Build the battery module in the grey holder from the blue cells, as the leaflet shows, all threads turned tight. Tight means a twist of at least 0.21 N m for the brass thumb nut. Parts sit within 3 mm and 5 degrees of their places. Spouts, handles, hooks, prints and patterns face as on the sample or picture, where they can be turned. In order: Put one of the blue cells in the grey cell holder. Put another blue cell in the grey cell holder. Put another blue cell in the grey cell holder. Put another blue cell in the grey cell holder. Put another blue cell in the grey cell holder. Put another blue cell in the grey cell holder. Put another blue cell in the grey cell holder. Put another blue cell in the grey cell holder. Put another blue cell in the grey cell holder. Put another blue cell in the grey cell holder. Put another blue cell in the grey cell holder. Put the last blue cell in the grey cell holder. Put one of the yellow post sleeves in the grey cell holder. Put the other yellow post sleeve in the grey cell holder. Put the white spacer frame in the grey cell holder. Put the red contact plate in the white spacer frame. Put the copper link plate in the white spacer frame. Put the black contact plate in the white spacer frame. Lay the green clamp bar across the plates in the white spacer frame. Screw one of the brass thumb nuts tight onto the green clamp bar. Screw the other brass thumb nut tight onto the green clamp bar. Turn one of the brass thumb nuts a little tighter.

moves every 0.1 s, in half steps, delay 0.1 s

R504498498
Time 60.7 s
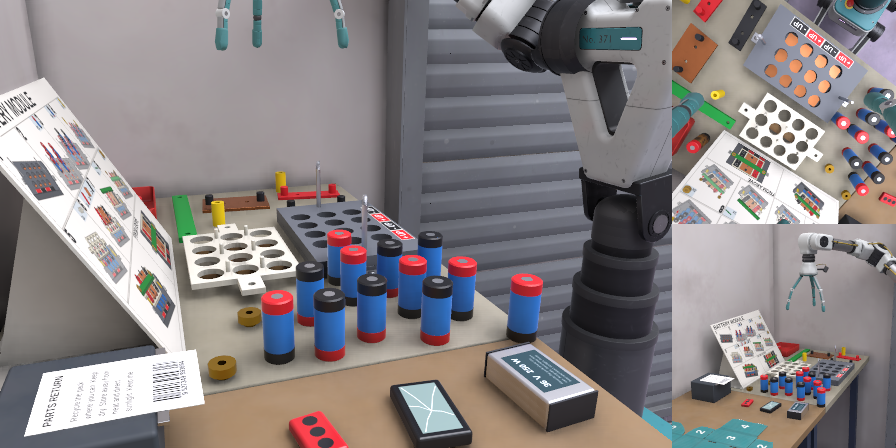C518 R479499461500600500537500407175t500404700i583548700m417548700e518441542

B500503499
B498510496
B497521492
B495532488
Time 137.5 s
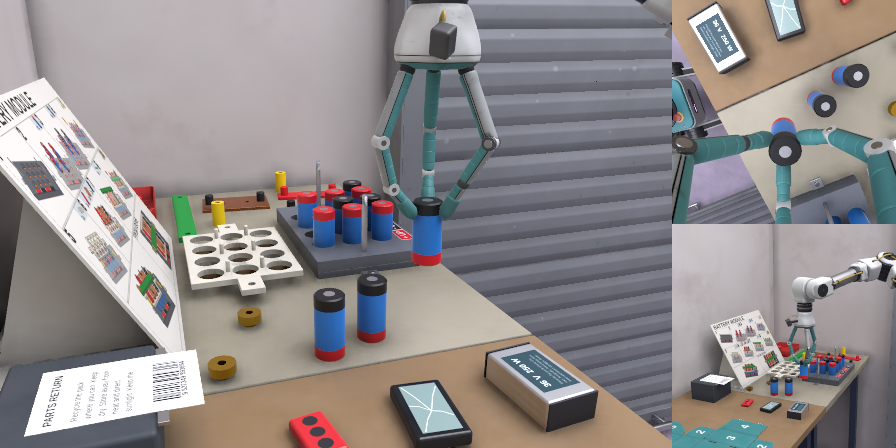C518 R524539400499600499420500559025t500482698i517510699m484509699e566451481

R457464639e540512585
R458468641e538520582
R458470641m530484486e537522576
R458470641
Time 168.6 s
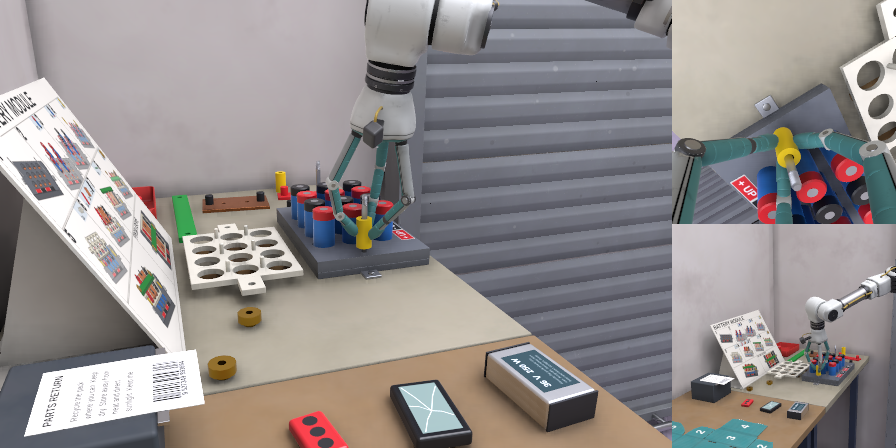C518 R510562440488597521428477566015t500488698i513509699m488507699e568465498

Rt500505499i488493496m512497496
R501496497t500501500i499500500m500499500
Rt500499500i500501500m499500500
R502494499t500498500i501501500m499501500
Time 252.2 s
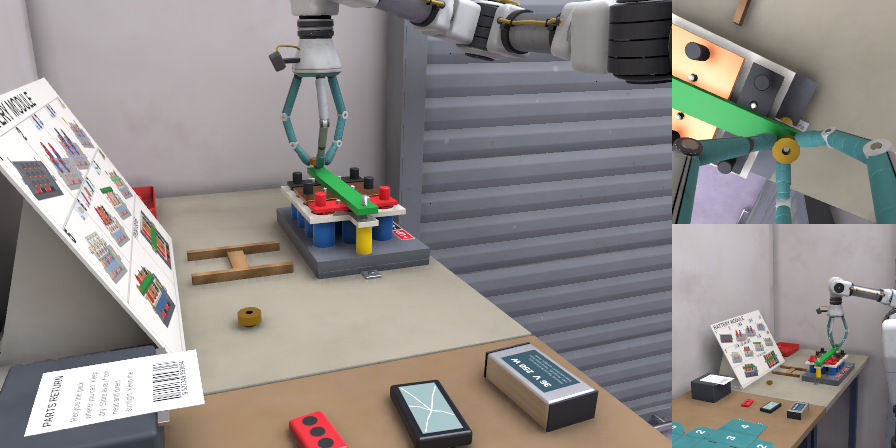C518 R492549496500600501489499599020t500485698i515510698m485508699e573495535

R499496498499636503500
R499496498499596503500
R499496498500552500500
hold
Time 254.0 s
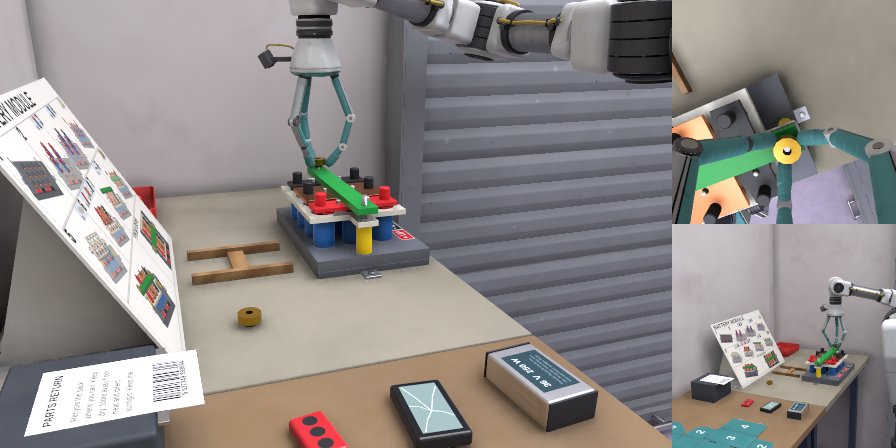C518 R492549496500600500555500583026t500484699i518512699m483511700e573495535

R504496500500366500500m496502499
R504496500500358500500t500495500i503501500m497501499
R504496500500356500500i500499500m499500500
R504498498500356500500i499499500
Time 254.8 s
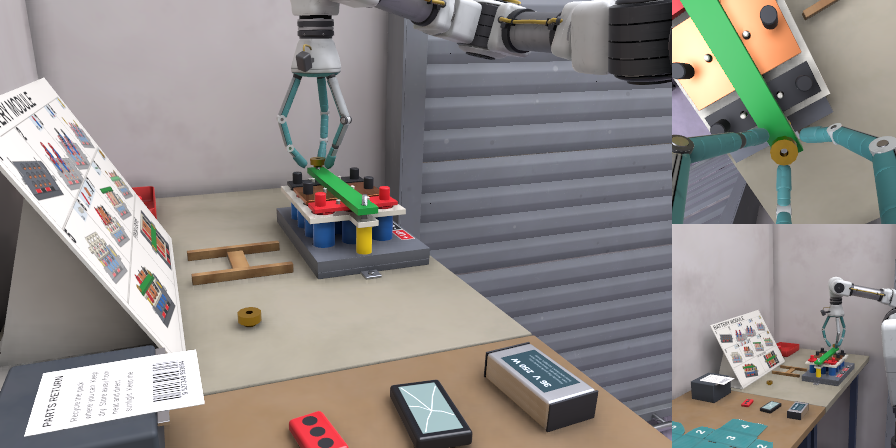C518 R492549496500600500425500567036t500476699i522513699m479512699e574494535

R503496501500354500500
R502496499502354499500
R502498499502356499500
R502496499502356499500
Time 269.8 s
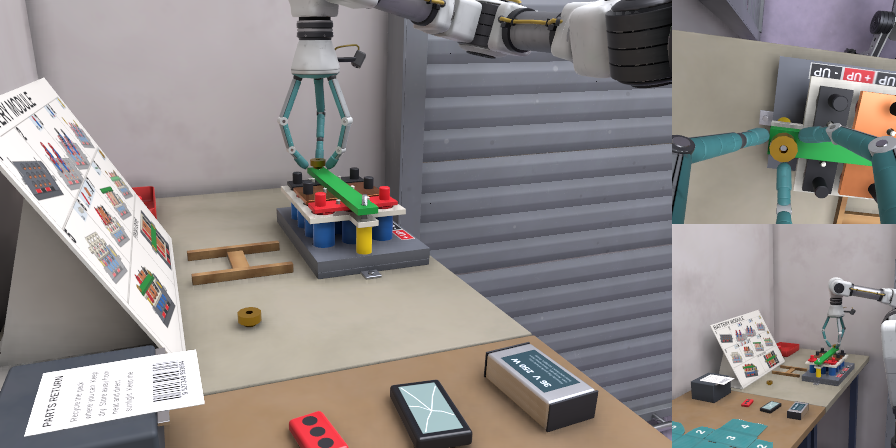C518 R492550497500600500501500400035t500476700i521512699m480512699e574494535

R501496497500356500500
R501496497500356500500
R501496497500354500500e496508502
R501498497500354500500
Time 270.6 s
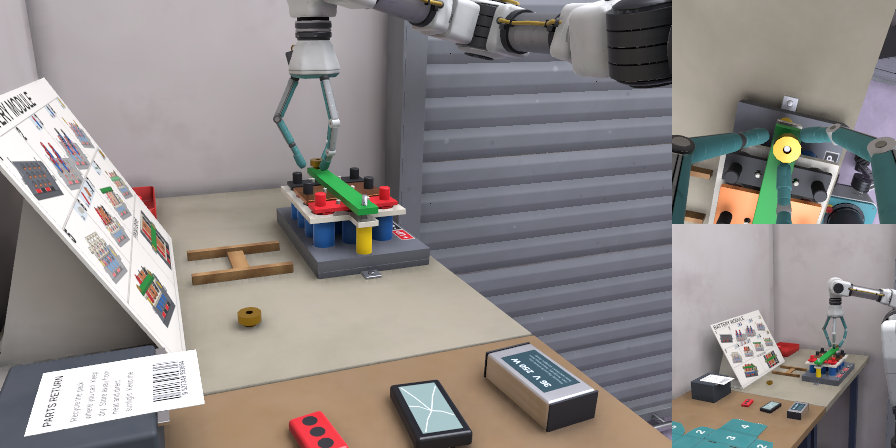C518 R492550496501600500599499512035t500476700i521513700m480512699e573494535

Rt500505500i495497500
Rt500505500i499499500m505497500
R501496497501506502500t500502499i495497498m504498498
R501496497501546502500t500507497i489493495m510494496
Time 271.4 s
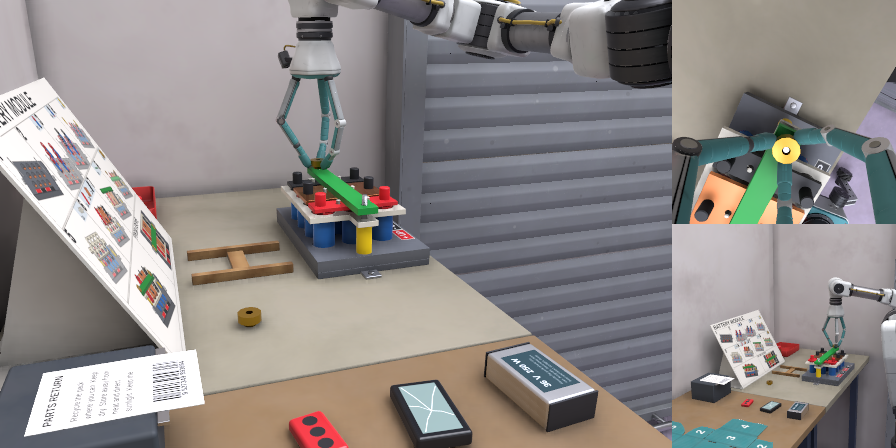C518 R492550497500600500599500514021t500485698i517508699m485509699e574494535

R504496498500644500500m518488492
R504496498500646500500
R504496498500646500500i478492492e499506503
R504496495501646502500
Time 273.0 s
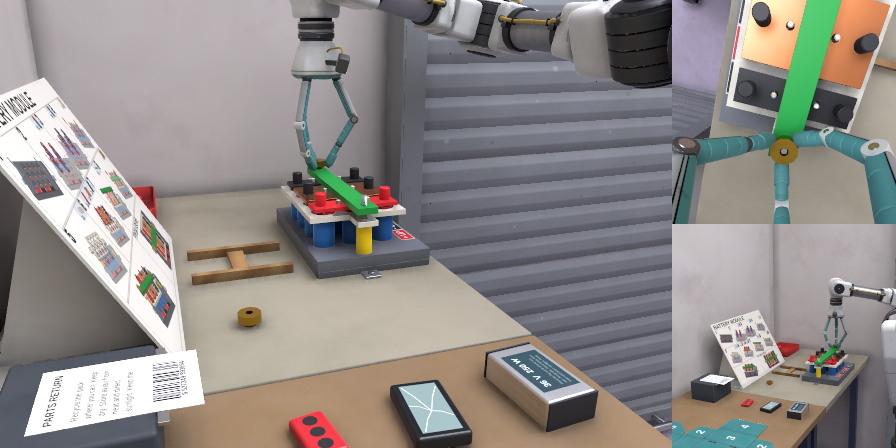C518 R492550497500600501400500508021t500484698i514509699m483507699e574493535

R500496496501646502500i483491493
R500496496501646502500
R501496497501646502500
R501496497498644501500
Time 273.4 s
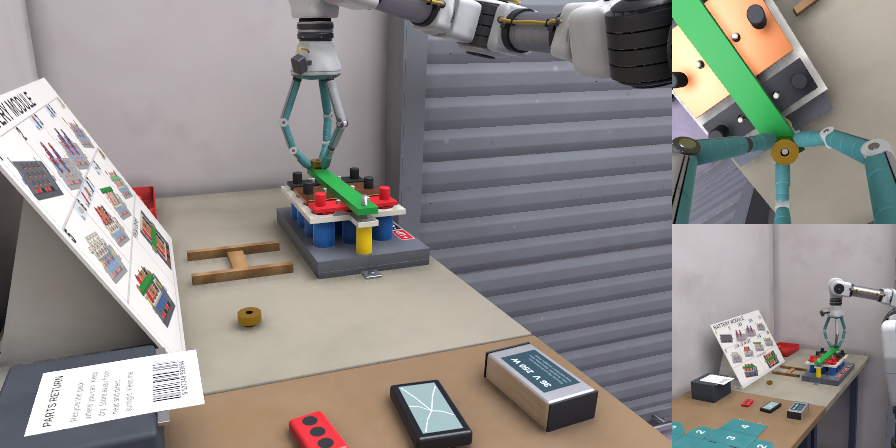C518 R492550496500600501440500580021t500485697i515509699m483508699e574494535

R501496497498644501500
R501496497501646502500
R501496497501638502500
R501496497500600500500t500508498i484492494m518491493
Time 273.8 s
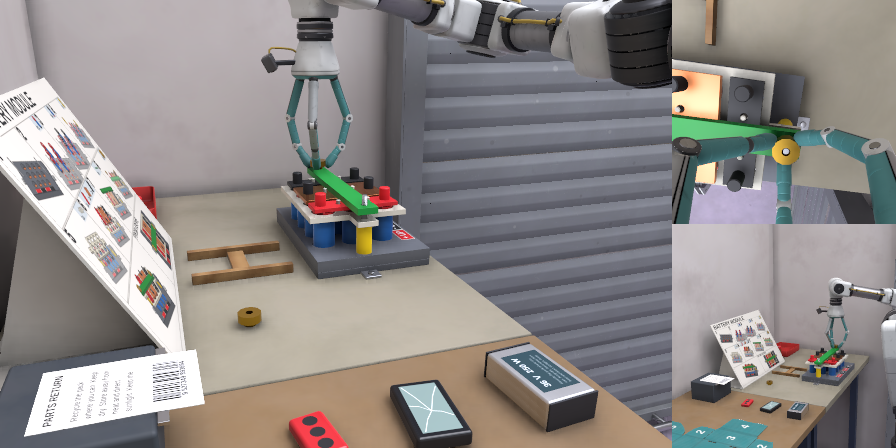C518 R492550496500600500519500598021t500486697i516509699m484509699e574493535

Rt500509497i481491493m520489492
R501496497500520500500t500510497i479490492m521488491
Ri479491493
hold
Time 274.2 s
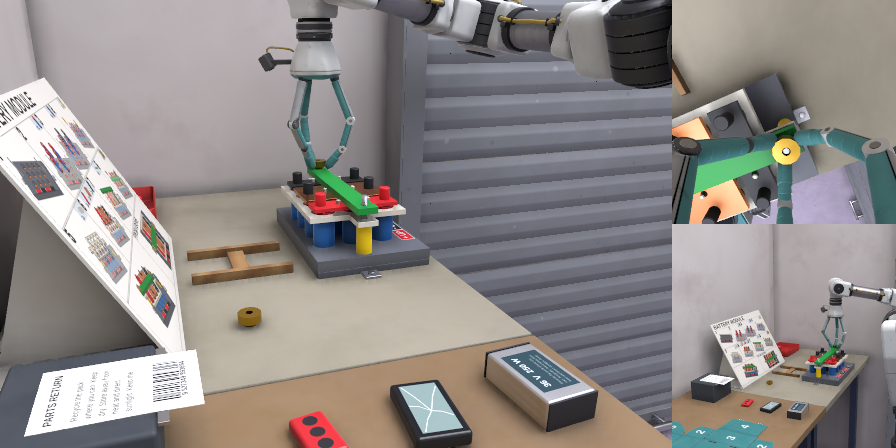C518 R492550496500600500559500581021t500486697i516509699m485510699e574493535

hold
R503494496t500505499i489495497m511494497
Rt500499500i500499500m501500500
Ri501500500m499500500
R504492498t500498500m499501500
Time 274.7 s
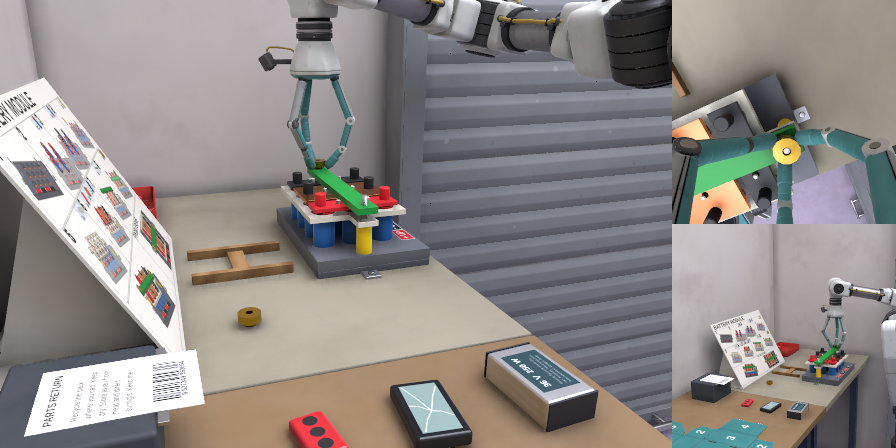C518 R492550496500600500559500580023t500485698i517510700m484510699e574493535

R504482498500498500500t500498500i501501499m499501499
R502470495500494500500t500500499i499500499m501499499
R499450480500478500500t500497500i502502500m497501500
R495438464500458500500i502501500
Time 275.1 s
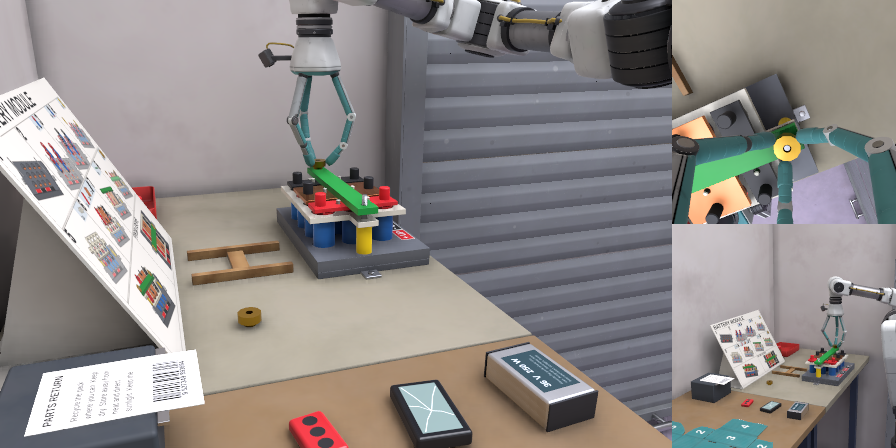C518 R492548496500600500559500581026t500483698i519510699m483511699e573493535

R490442438500426500500t500495501
R487460414500400500500t500495501i502501500m498501500
R484484400500382500500t500496501e428518470
R483500394500374500500t500497501e432514468
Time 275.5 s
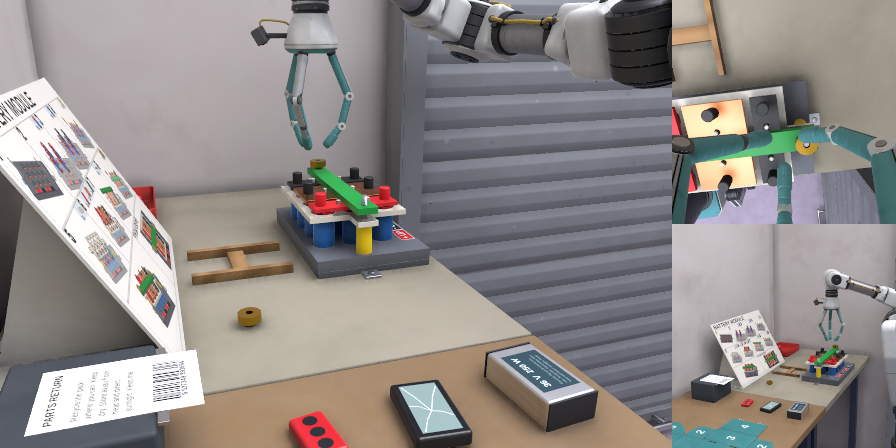C518 R490539488500600500526500597033t500479698i521511699m480512699e565496532

R483510394500372500500t500498501e434512464
R483514394500372500500e431514459
R483518394500372500500e432516456
R483518394500370500500e433518454
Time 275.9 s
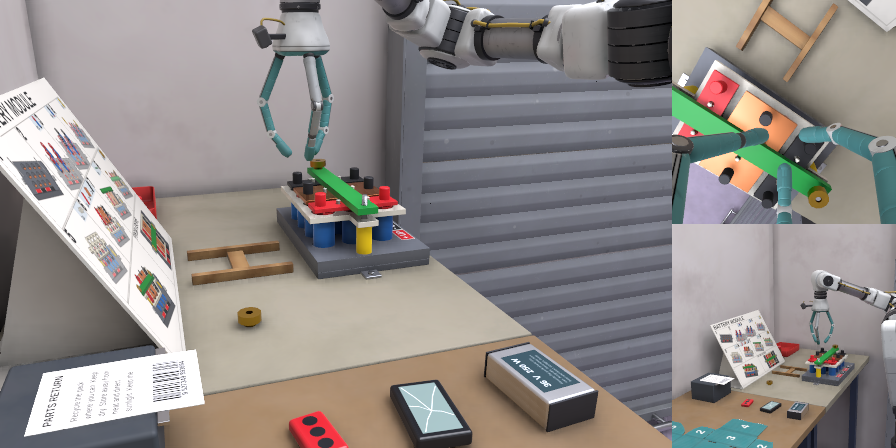C518 R487540470500600500454500589036t500475699i522512699m479513699e553498525

R483518394500370500500
R483518394500370500500
R483518394499372498500
R483518394499372498500e437510440
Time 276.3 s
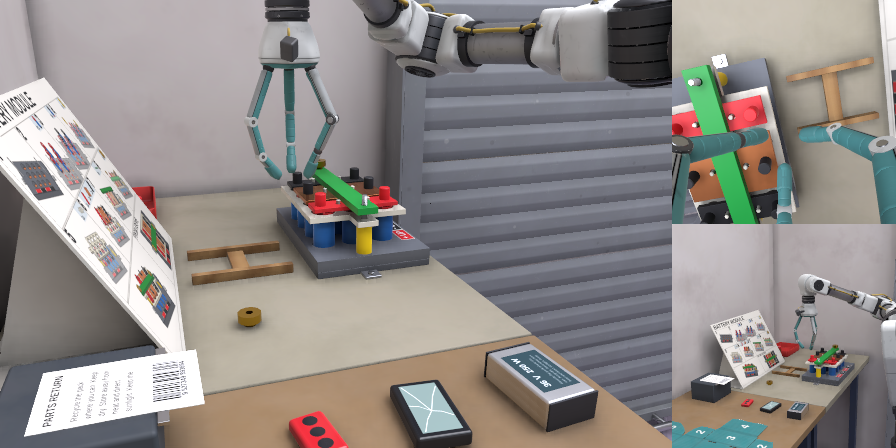C518 R484544452500600501406500534036t500475699i522512699m479513699e541501516

R483518394500372500500e442500440
R483518394498370501500e446496440
R483518394498370501500e451490440
R484518396500370500500e450494434
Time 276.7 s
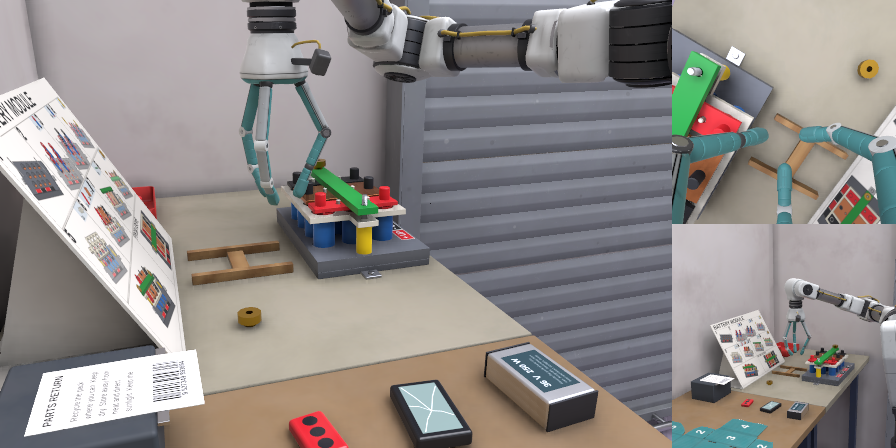C518 R480547434500600501408501460036t500475699i522512699m479513699e530502506

R482518396500372500500e450500429
R483522394500372500500
R483534394500372500500
R484550400498378501500
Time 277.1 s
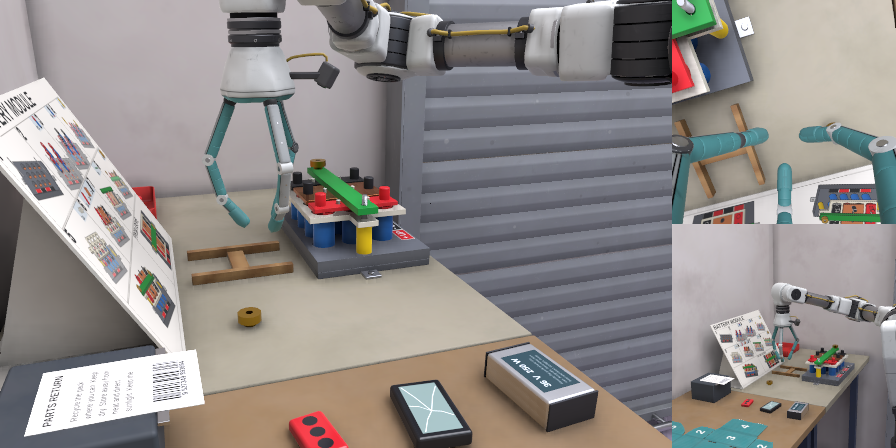C518 R477551417500600501460501408036t500475699i522512699m479513699e521502493

R489568418498398501500
R492576441498426501500
R496568466500456500500
R500550482501478502500
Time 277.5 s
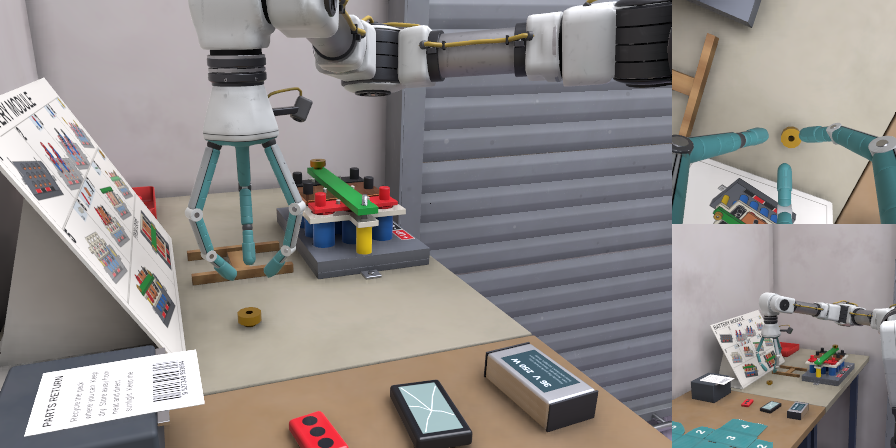C518 R475561402501600500520500402036t500475699i522512699m479513699e516507482

R503528492
hold
R504502500498500501500
R503498501
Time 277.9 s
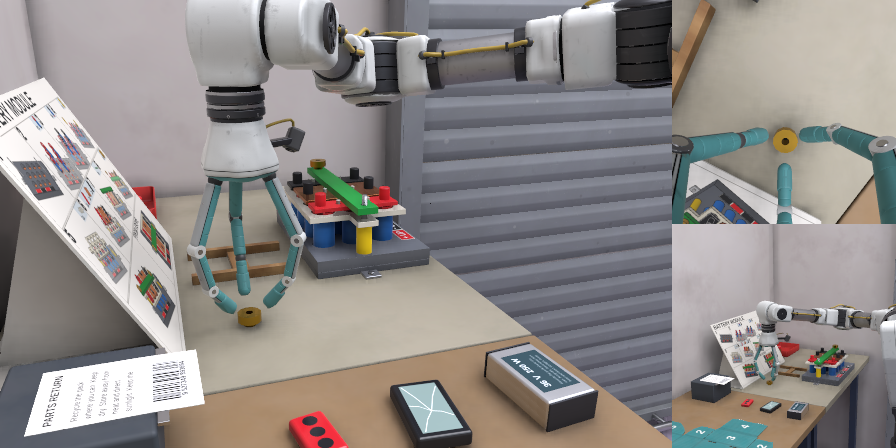C518 R474568400500600501530501405036t500475699i522512699m479513699e516510480

hold
hold
R502506499e501498502
R501516497
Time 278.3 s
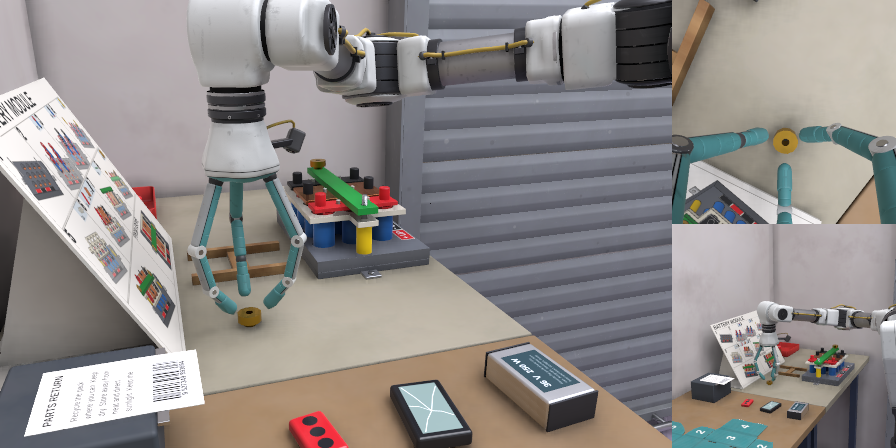C518 R474568400500600500530500405036t500475699i522512699m479513699e516510481

R502524499
R504526498t500502500i498499500m501499500
R504518498t500508500i493497500m506496500
R502508499t500502500i497499500m502498500
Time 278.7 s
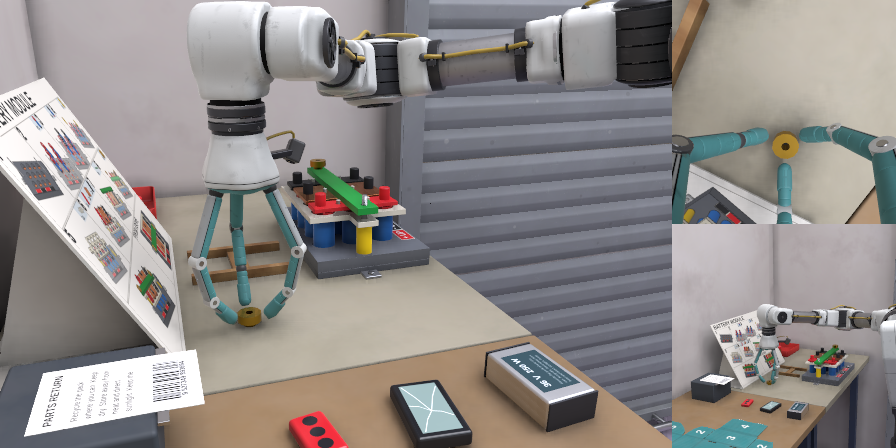C518 R474572400500600500530500405036t500475699i521512699m479513699e516511481

R502502499t500507498i491495497m509494497
Rt500503500i498499500m502499500
Ri501501501m499501501
R504496498t500502500i496498500m504498500
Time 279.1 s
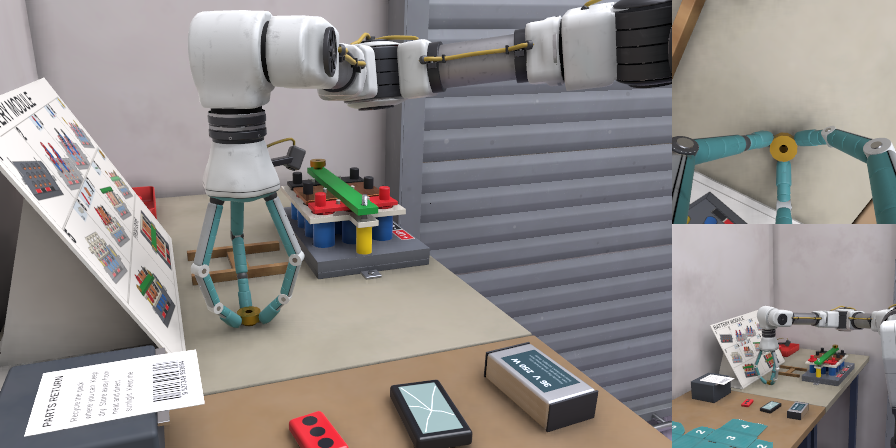C518 R474574400500600500530500405024t500482699i516509698m484509698e516512481

R504486498500498500500t500507497i487492495m513492495
R504470500500494500500t500513495i479487491m520488492
R511440508500482500500m518490493
R519418519500466500500
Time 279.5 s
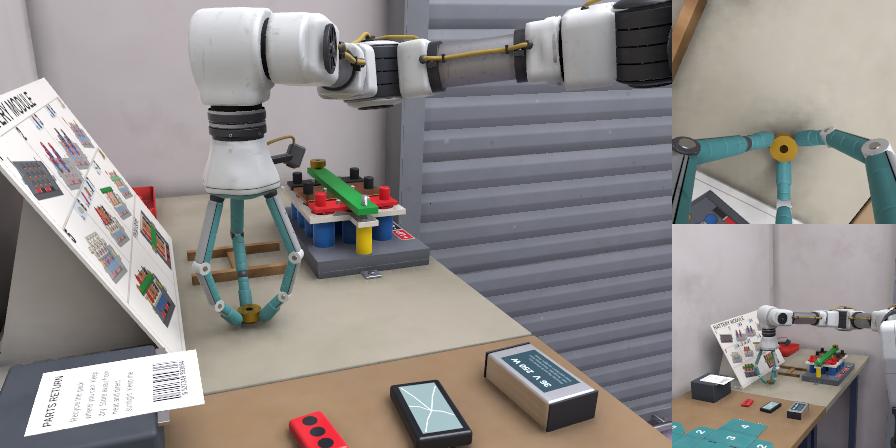C518 R474572400500600500531500405022t500483698i515509698m485508698e516511481

R537404537500434500500t500513495i483489493
R551404555500406500500
R562416567502384499500e533462568
R566430572502374499500e540462574
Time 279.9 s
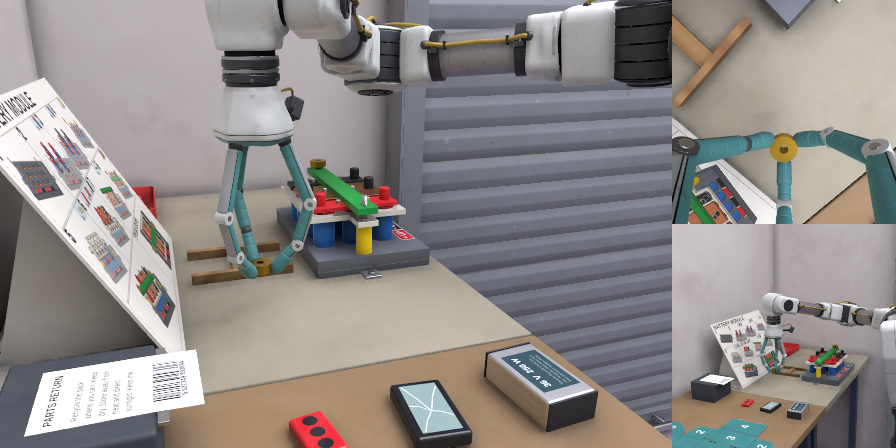C518 R479558405500600500559500419021t500483698i514509698m485509698e518506486

R569444572502370499500e548456579
R569448572502368499500e552464579
R572452573502368499500e555472575
R570452574501368497500e557484572
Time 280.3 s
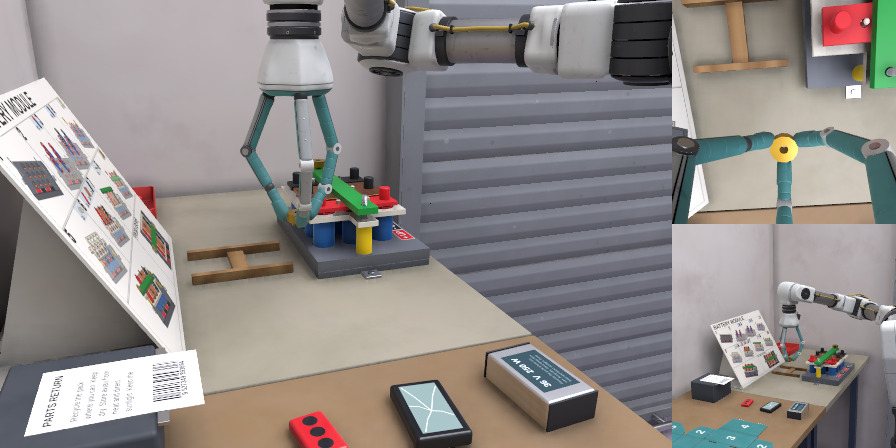C518 R490548418499600500598501481021t500483698i514509698m485509698e525498499

R570452574501368497500e561490570
R569454572501368497500i483488492m517491493e564490566
R566462567502376499500e564492562
R559474562502388499500e563492557
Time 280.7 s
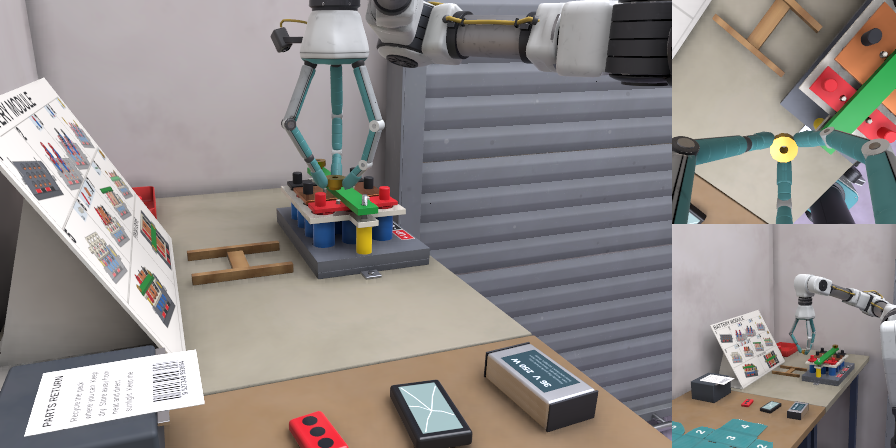C518 R501540431500600500584501554021t500483698i514509698m485509698e535496511

R544490545502416499500e550500544
R528502528501444497500
R515508512
hold
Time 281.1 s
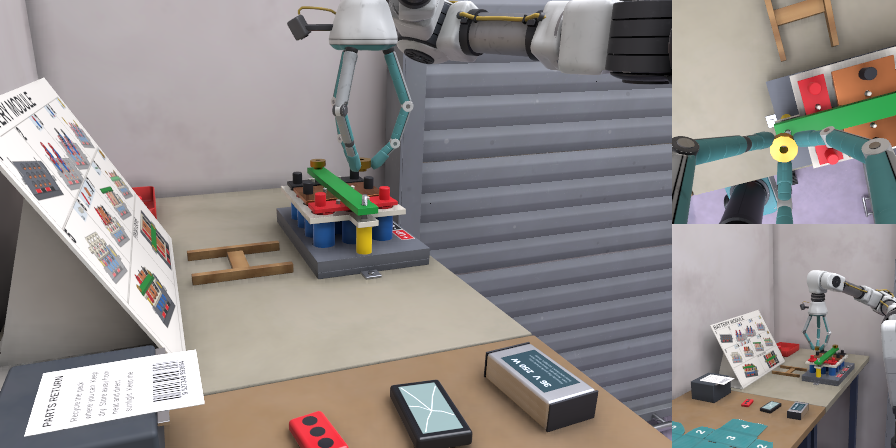C518 R509538440500600500544500590021t500483698i515508698m486509698e543495518

R504500500500496500500
hold
hold
hold
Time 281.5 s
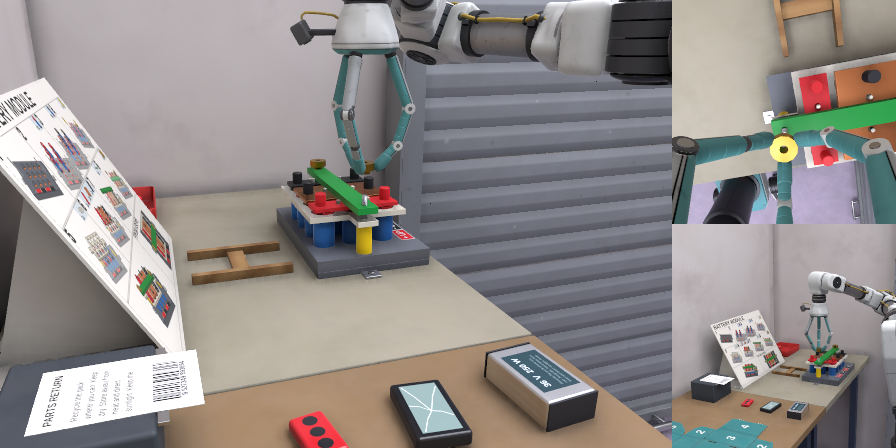C518 R510539440500600500539500592021t500483698i515508698m486509698e544495519

R504508498
R504520498
R503532501i482487492m516491494
R503534501
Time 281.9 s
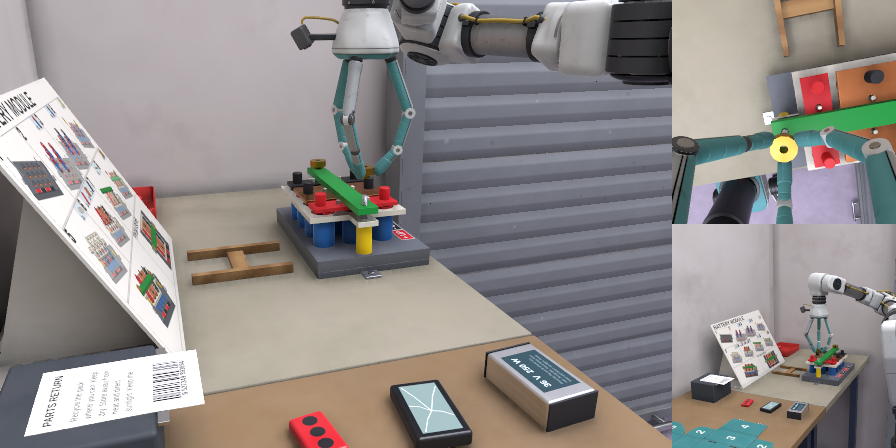C518 R510541440500600500539500592021t500483698i515508698m486509698e545496519

R504528498
R504518498
R504514498
R502514499
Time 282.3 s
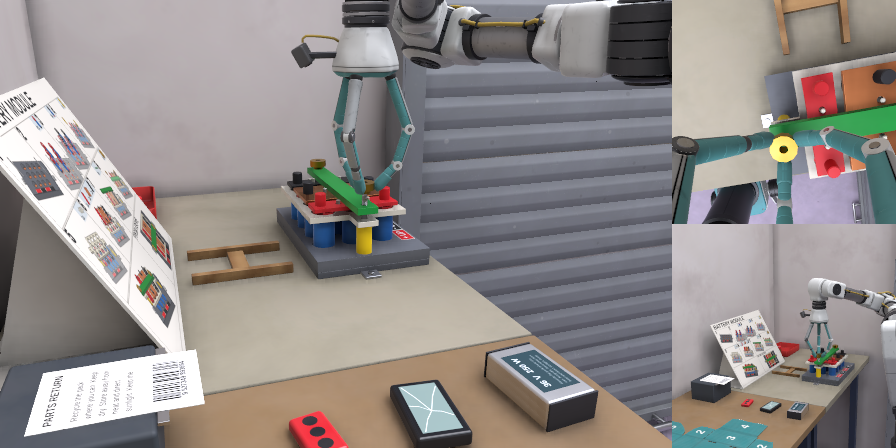C518 R510546440500600500539500592021t500483698i515508698m486509698e546497520

R502514499
R502512499
hold
hold
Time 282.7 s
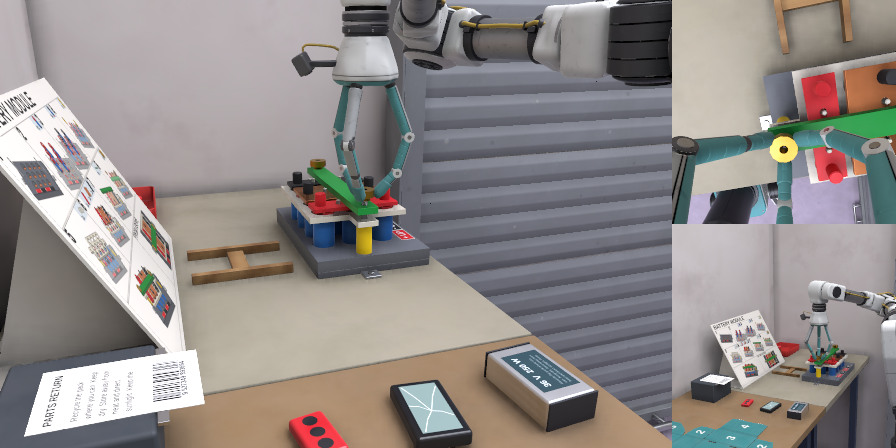C518 R510548441500600500539500592021t500483698i515508698m486509698e546498521

hold
R501496497501546502500
R501496497501592502500
R501496497501628502500m515489494
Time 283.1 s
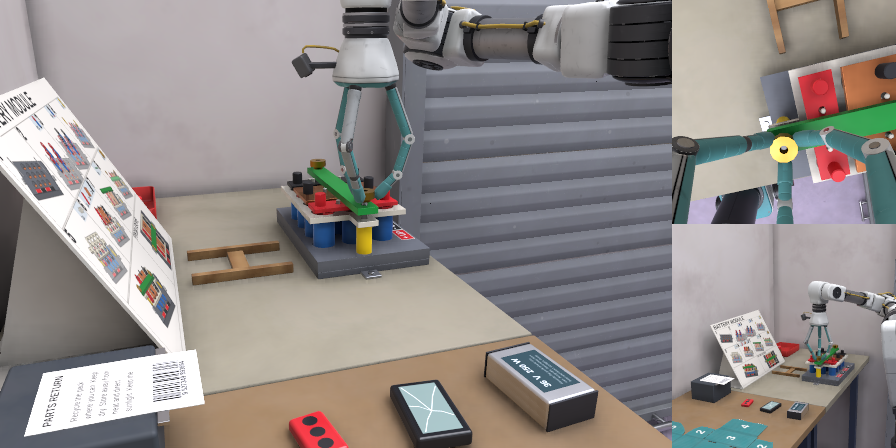C518 R510549441500600500550500587021t500483698i515508698m486510698e546498521

R499496498498640501500
R500496500498644501500e510494506
R500496500501646502500
R500496500501646502500
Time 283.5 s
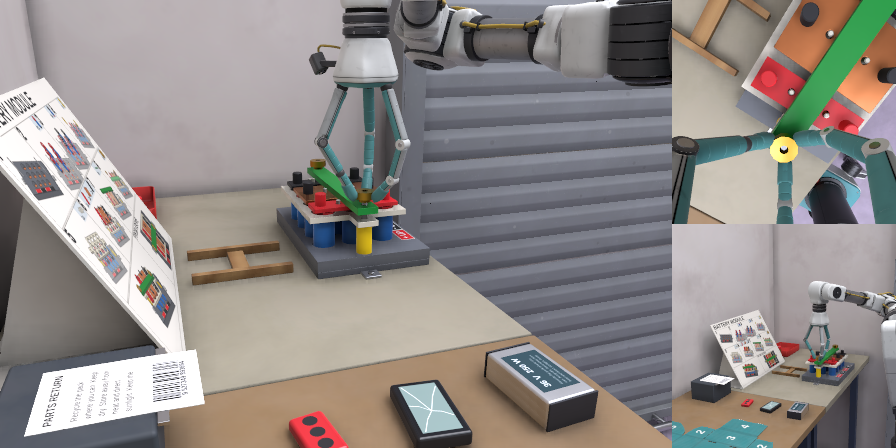C518 R510549441500600500597500525021t500483698i515508698m486509698e547498521

R500496500501646502500
R501496502500646500500
R501496502500646500500
R501496502500644500500e507496505
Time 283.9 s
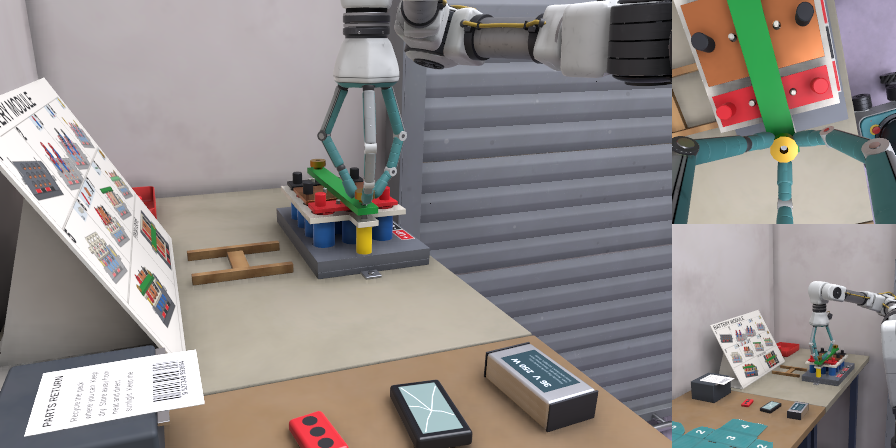C518 R510549441500600500584500445021t500483698i515508698m486509698e547498521

R504496503501644502500
R504496503501644502500
R504496503501646502500
R504496503500646500500
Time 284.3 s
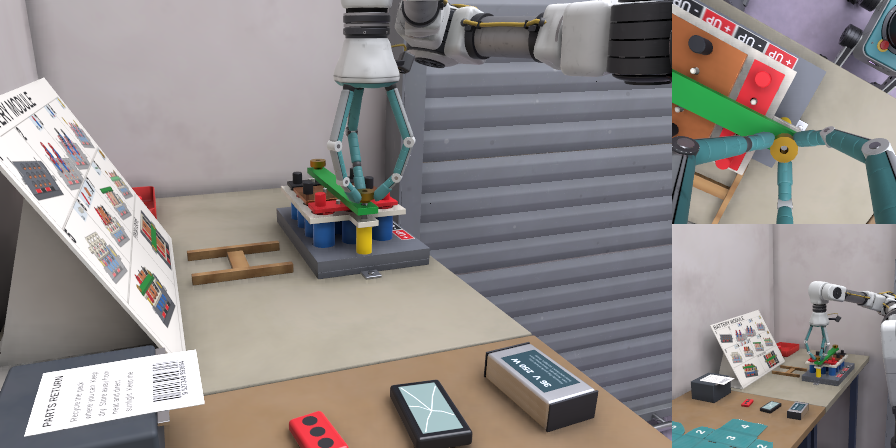C518 R510549441500600500516500401021t500483698i515508698m485510698e547497522

R505496502500646500500e507492505
R504496500500644500500t501512497i481487492
R504496500500644500500
R504496500500644500500
